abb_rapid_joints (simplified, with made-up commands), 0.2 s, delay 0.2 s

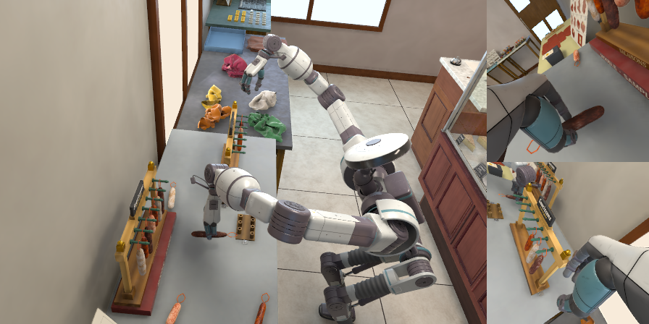R joints -22 104 95 78 112 -95 -30, 655 -604 344, 1 0 -100, 77 64 0, 37, tips 22 29 153, 30 87 155, 6 86 154. L joints 153 23 -120 91 98 -107 151, 778 159 73, -2 3 -100, 8 -100 -3, 9, tips 22 -36 153, 24 -76 155, 9 -55 79. Torso joints 277. Base. Camera 685 1245 1332, -1 -78 -62, -100 -5 8
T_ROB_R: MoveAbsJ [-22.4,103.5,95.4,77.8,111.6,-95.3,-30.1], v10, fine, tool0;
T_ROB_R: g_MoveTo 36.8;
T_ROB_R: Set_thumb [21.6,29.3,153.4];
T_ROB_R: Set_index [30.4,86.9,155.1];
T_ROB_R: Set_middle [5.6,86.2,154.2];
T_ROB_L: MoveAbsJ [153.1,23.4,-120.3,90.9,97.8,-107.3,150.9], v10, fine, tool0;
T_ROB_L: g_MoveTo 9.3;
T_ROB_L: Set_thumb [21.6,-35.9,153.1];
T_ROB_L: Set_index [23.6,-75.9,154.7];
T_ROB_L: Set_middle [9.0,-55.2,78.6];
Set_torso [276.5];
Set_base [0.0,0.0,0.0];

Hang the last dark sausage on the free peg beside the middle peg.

T_ROB_R: Set_thumb [21.8,29.4,153.4];
T_ROB_R: Set_index [30.3,86.9,155.1];
T_ROB_R: Set_middle [5.7,86.2,154.2];
T_ROB_L: MoveAbsJ [155.5,24.4,-120.0,99.5,91.6,-105.8,140.5], v200, fine, tool0;
T_ROB_L: g_MoveTo 0.0;
T_ROB_L: Set_thumb [22.5,-45.4,150.8];
T_ROB_L: Set_index [25.2,-65.7,151.8];
T_ROB_L: Set_middle [9.0,-55.3,78.6];
Set_base [0.0,-0.1,0.0];
